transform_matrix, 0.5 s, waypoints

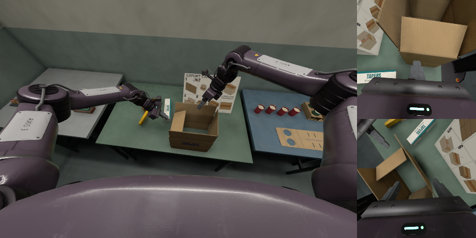R 571 -131 326, 4 30 -95, 81 -57 -15, 87. L 545 88 206, -7 -64 -77, -99 10 0, 0. Base. Camera 128 1 847, 54 1 -84, 2 -100 0
right matrix: 0.591 0.806 0.039 0.571 0.762 -0.573 0.303 -0.131 0.267 -0.150 -0.952 0.326; gripper: 0.087
left matrix: -0.077 -0.995 -0.068 0.545 -0.763 0.103 -0.639 0.088 0.642 0.003 -0.767 0.206; gripper: 0.000
base: 0.000 0.000 0.000

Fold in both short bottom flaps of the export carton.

right matrix: 0.968 0.170 0.183 0.528 0.157 -0.984 0.083 -0.177 0.194 -0.051 -0.980 0.323; gripper: 0.102
left matrix: -0.080 -0.994 -0.070 0.544 -0.762 0.107 -0.639 0.083 0.642 0.002 -0.766 0.192
